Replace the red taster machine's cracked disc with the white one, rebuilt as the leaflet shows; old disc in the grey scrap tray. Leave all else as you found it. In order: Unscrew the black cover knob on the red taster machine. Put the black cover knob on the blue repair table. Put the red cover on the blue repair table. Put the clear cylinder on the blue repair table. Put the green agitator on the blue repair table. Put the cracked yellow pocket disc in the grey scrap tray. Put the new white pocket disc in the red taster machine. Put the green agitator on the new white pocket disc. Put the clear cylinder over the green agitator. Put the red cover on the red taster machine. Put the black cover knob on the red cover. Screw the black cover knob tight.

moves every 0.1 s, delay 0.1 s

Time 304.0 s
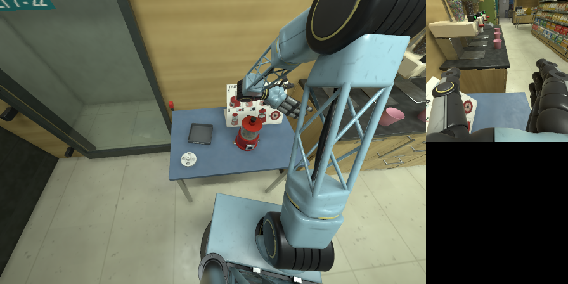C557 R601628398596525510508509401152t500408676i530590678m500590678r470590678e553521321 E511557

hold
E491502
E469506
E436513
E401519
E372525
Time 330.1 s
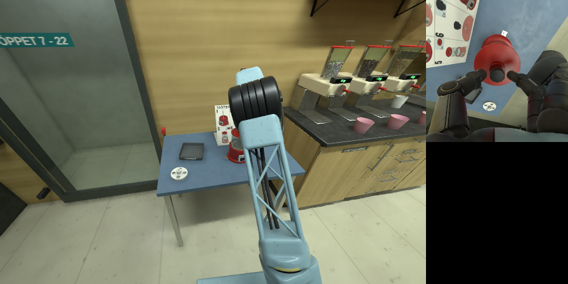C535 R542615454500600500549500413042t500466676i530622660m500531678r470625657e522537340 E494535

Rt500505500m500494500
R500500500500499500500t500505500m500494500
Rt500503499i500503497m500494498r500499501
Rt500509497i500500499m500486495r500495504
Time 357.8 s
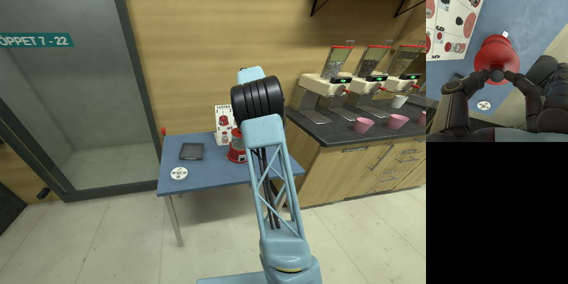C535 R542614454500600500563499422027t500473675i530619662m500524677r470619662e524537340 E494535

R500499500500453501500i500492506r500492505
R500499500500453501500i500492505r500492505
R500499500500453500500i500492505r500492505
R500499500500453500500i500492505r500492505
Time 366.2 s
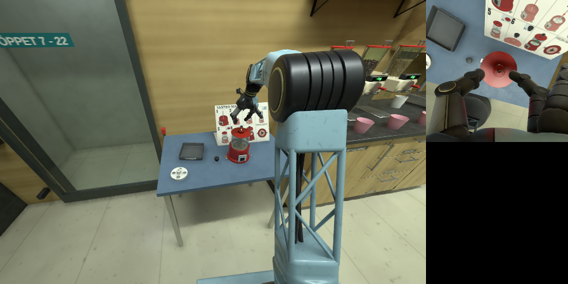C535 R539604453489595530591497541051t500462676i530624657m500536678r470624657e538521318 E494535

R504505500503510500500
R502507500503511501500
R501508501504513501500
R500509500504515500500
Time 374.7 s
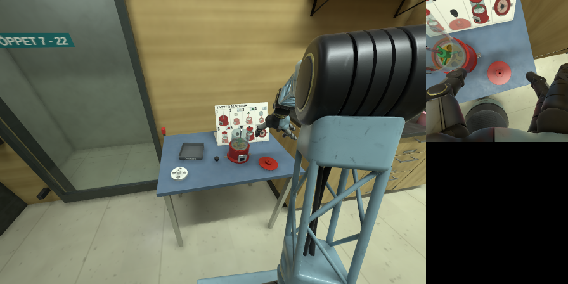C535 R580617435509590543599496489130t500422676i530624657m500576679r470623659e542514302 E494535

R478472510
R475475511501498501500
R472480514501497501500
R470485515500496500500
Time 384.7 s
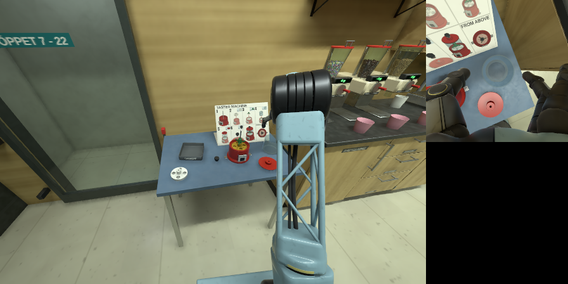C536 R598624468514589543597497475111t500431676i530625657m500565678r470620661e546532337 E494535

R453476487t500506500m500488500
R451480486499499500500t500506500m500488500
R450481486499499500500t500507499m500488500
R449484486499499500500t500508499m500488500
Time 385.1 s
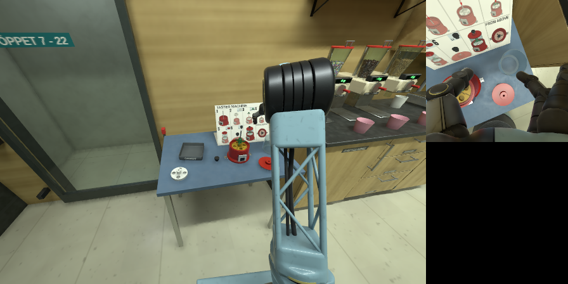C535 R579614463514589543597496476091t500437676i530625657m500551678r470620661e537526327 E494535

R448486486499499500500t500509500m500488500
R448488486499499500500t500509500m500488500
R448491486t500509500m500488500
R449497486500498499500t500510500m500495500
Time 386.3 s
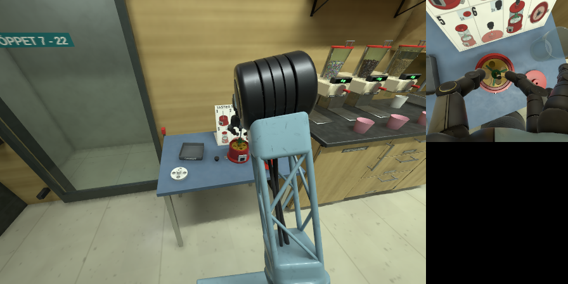C536 R541630453514589543598495479041t500463676i530623658m500528677r470619662e521522317 E494535

R500521500t500509498i500498503m500489497r500502498
R500510500t500502500i500500501m500502500r500505495
Rt500501500r500503497
Rt500499501i500501499m500508502r500503497
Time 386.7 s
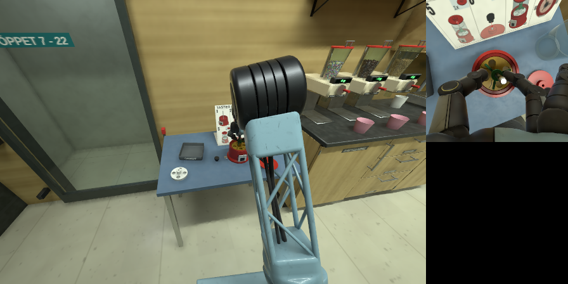C535 R541638453514589543598495479033t500469675i530624657m500525677r470618662e520525320 E494535

hold
Rt500501500m500499500r500507494
Rt500504500m500494500
Rt500508500m500491500
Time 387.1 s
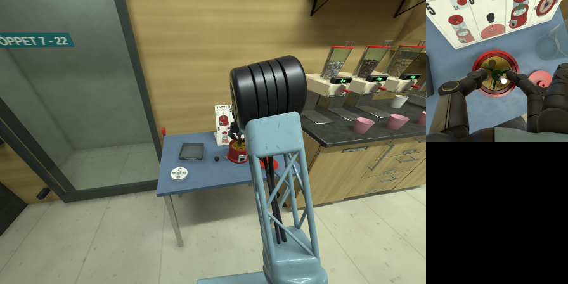C535 R541638453514589543598495479038t500468676i530622659m500530678r470618663e520525320 E494535

Rt500511500m500489500
Rt500502500i500502498m500497499
Rt500505498i500500499m500492497r500499500
Rt500508497i500496503m500486494r500495504
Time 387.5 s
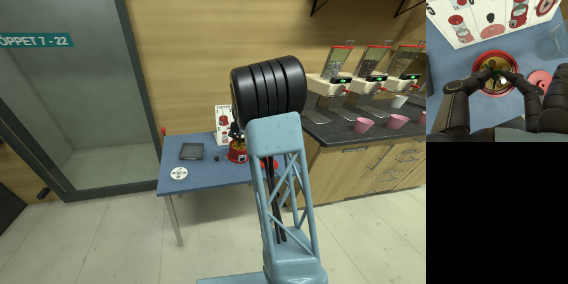C535 R541638453514589543598495479024t500475676i530622660m500522678r470623659e520525320 E494535

Rt500511496i500493505m500482493r500492507
Ri500493505r500493506
Rt500510497i500496503m500483494r500494504
Ri500499501r500495504
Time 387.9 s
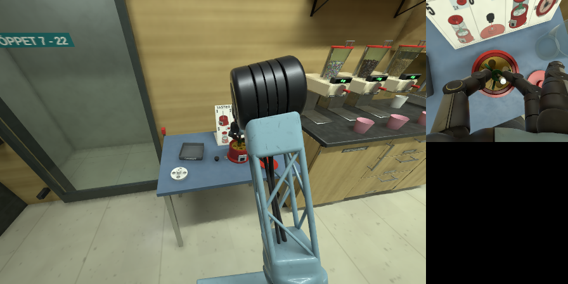C535 R541638453514589543598495479020t500477675i530609670m500520677r470614666e520525320 E494535

Ri500501499r500497502
Ri500501499
hold
Ri500497502m500482494r500498501
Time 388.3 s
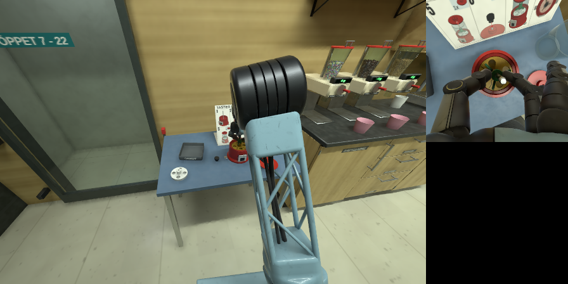C535 R541638453514589543598495479020t500477675i530608670m500520677r470608670e520525320 E494535

R500499500i500495503
R500494500
R500487500i500498501r500497502
R500477500i500498501r500496502
R500470500
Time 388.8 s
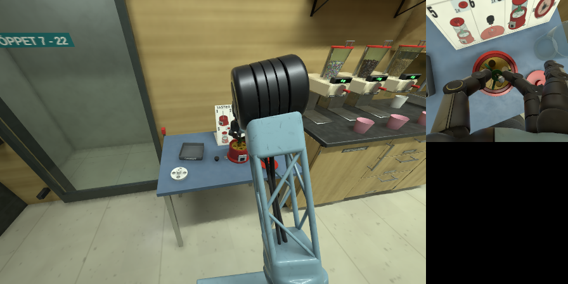C535 R541634453514589543598495479020t500477675i530604673m500520677r470605672e520524319 E494535

R500464500
R500462500i500498501r500497501
R500462500
R500461500i500498501r500496502
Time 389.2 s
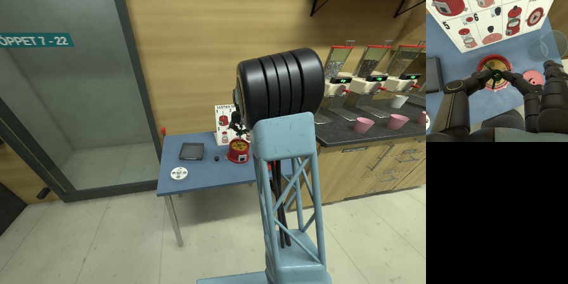C535 R541620453514589543598495479020t500477675i530602673m500520677r470601674e522521315 E494535

R499462501i500498501r500496502
R499462500
R495466495500498500500
R490473489500495500500
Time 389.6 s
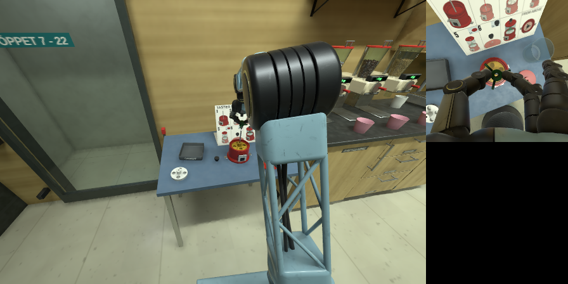C535 R541604452514589543598495479020t500477675i530600674m500520677r470597676e524519310 E494535

R481491478500493500500i500498501r500498500
R473510470500492500500
R469526466500492500500e511491473
R470533467500491500500e513493478
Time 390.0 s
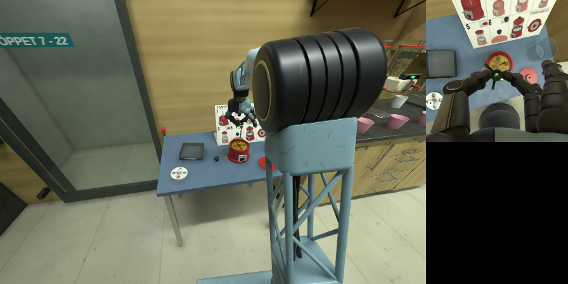C535 R532603443509589545599495489020t500477675i530599675m500520677r470594676e526515301 E494535

R471538468500491500500
R471539469499491500500
R472541469499491500500
R474543471499491501500
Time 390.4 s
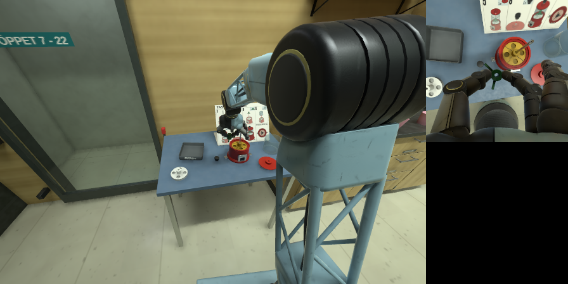C535 R520618430504589545600494502019t500477675i530599675m500520677r470595676e530512294 E494535

R475544472500491501500
R476544473500491501500
R477546474500491500500
R478547475499491500500
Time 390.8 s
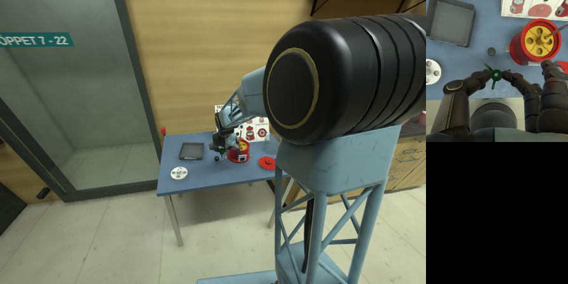C535 R509636419498589546599495514019t500477675i530599675m500520677r470595676e529512292 E494535

R479550477499490500500
R484550480499491501500
R489545487500493501500
R495538493500496501500
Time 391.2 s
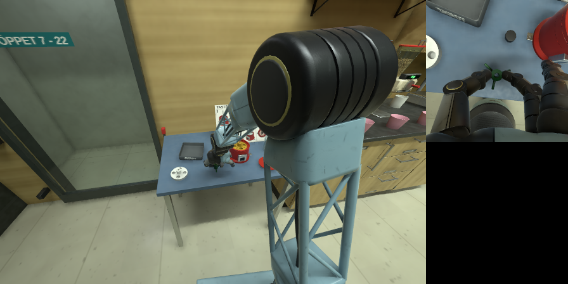C535 R501657410492589544596495527019t500477675i530598675m500520677r470595676e525514298 E494535

R499526498500498500500
R500516499
hold
R500502500
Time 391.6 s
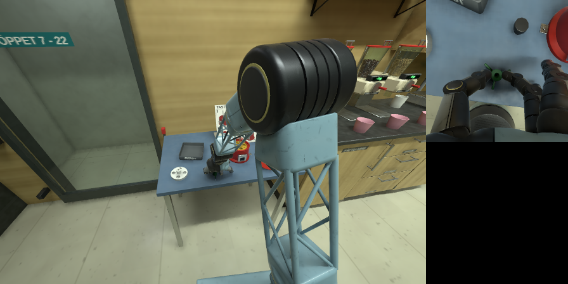C535 R500666409491589544595494530019t500477675i530598675m500520677r470595676e523517305 E494535

R500501500
hold
Rt500508497m500487495
Rt500503499m500495498
R500500500t500499500m500501500
R500500500500499500500
Rt500499500
R500499500t500499500m500501500
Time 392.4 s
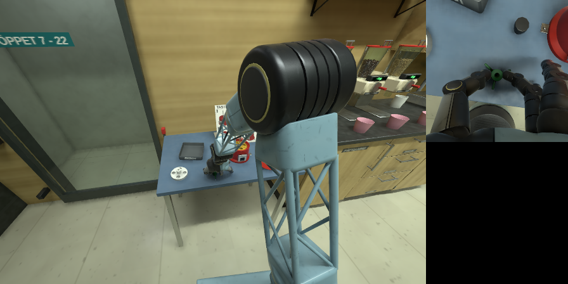C535 R500666409491589544595495530023t500476675i530598675m500522678r470595676e523517306 E494535

R500497500t500496500i500502499m500503500r500502499
R501491500t500492500i500510494m500508500r500511495
R501484501t500491500i500515491m500509500r500516491
R501470501t500494500i500516490m500507500r500521488e514491481
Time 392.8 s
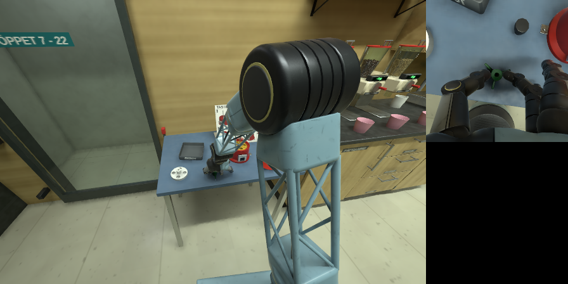C535 R500665409491589544595495531029t500472675i530601674m500524678r470597675e524517304 E494535

R501458502500499500500i500515489r500519487e518489474
R505448504501498501500i500511491r500514490e520488470
R506446507501497501500i500508493r500508493
R512447513501497501500i500506495
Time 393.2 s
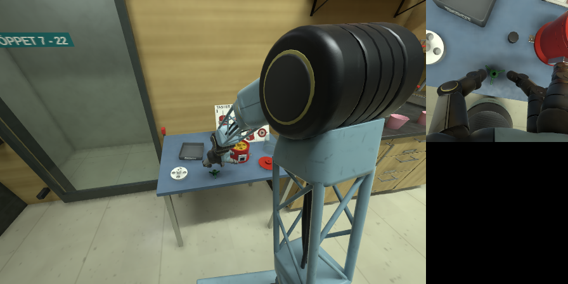C535 R501649410490589545595495532041t500467675i530619662m500531678r470620661e530513295 E494535

R517449518501497500500
R521452523501498500500r500502499
R523456525501498501500
R527460529501497501500
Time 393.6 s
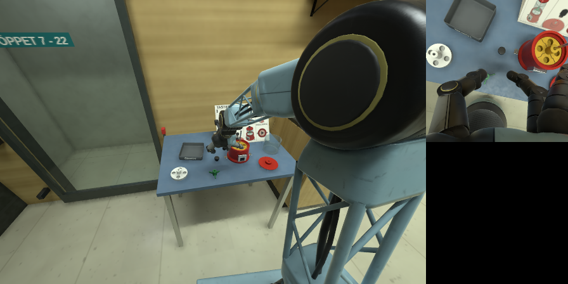C535 R507628417488588546593495535041t500467675i530625657m500531678r470624657e536510287 E494535

R531464532501497501500
R533469535501497501500
R535474536501498501500
R537479538501498501500
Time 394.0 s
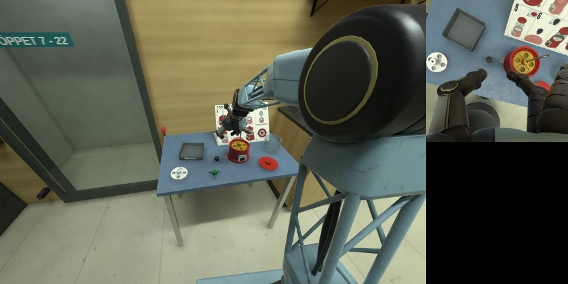C535 R519613429484587546592496539041t500467675i530625657m500531678r470625657e539511290 E494535

R538484540502498501500
R538492540502498500500
R535499537502498500500
R525507526
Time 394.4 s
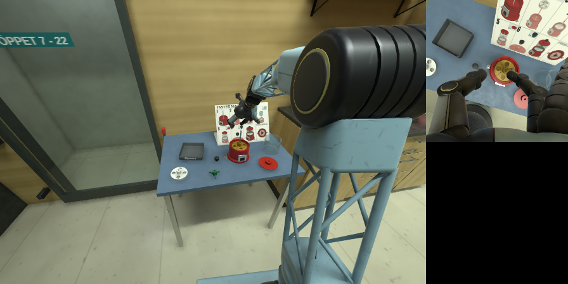C535 R535606445482586547591496542041t500467675i530625657m500531678r470625657e541514302 E494535

R515510515501499501500
R505508505
R501504501501500500500
hold
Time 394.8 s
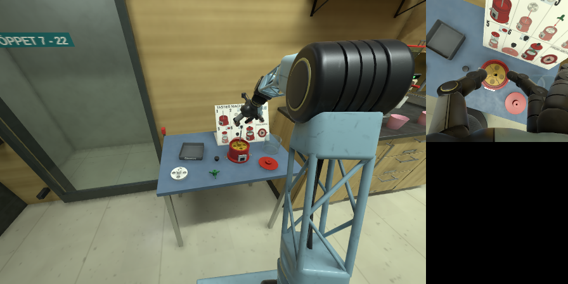C535 R542609453480586547590496544041t500467675i530625657m500531678r470625657e543517310 E494535

hold
hold
hold
hold
R500507500
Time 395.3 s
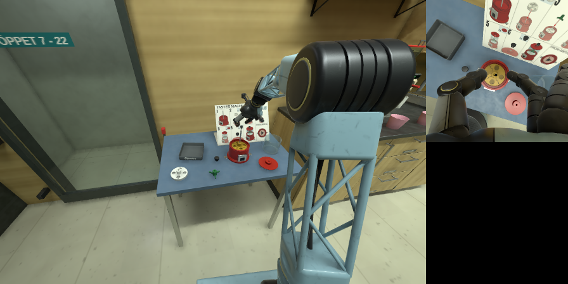C535 R542609452481586548590496544041t500467675i530625657m500531678r470625657e543517310 E494535

R500516500
R501530500
R501541500
R501549500
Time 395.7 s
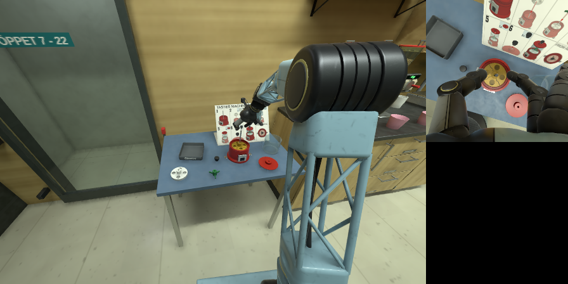C535 R542618453481586548590496544041t500467675i530625657m500531678r470625657e543518312 E494535

R500552499
R500549499
R500544499
R501532500
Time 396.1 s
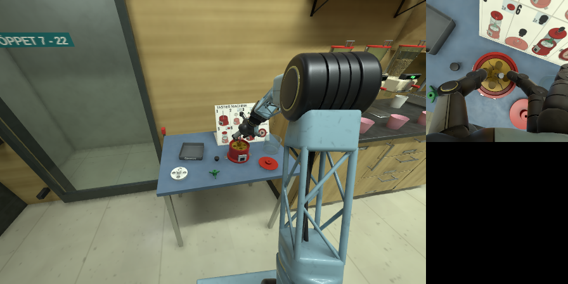C535 R542638453481586548590496544041t500467675i530625657m500531678r470625657e545521319 E494535

R500520499
R500508499
hold
hold
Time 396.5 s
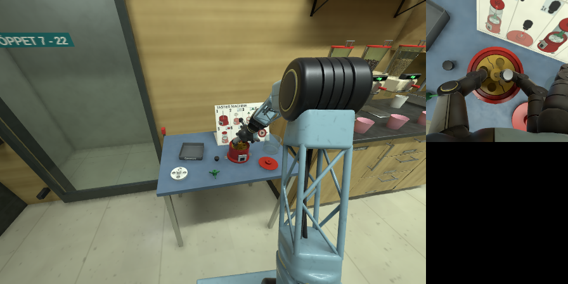C535 R542646452481586548590496543041t500467675i530625657m500531678r470625657e546523323 E494535

R500500500
Rt500501500m500499500
Rt500504500m500496500
Rt500508500m500492500
Rt500510500m500489500
Rt500501500m500497500
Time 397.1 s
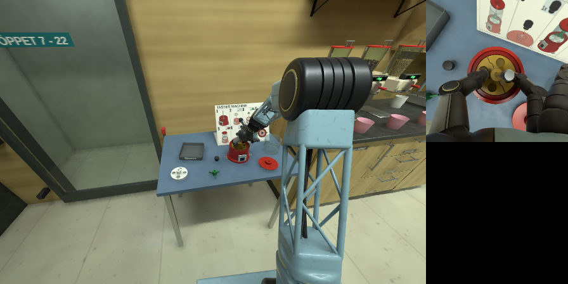C535 R542646452481586548590496543032t500471675i530625657m500527678r470625657e546523323 E494535

Rt500507498i500497502m500488496r500497503
Rt500502500i500499500m500496499r500499500
Rt500510497i500498502m500486495r500497503
Rt500516495i500492506m500477491r500494505
